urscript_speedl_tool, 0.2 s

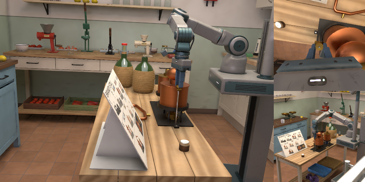R 211 263 1182, 0 100 0, -29 0 96, 25. Base. Camera 1231, 1 25 97, 100 -5 0

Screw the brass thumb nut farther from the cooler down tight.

speedl(in_tool([0.000, 0.000, 0.000, 0.00, 0.00, 1.92]), a=5)
rq_move(255)
set_base([0.000, 0.000, 0.00])
